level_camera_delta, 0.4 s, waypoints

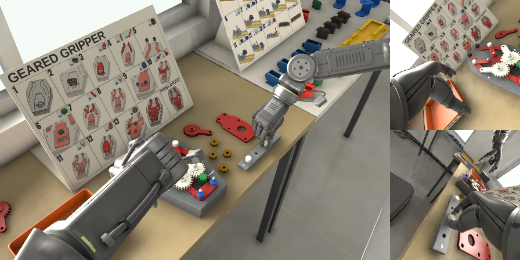R 191 674 609, -7 99 -8, -73 -11 -67, 4, tips 13 27 105, 13 51 105, 6 37 55, -8 35 49, -18 35 44. L -97 565 391, 0 100 0, 61 0 -79, 79, tips 13 6 104, 20 -85 105, 5 -87 105, -8 -33 55, -18 -33 50. Base. Camera 701, 1 72 69, 100 -1 0

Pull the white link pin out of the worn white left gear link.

R500500500500500500505t499496500i499503500m500500500r500500499l499500499 L500500500500500500459t500477500i500521500m500521500r500500499l500500500 B500500500
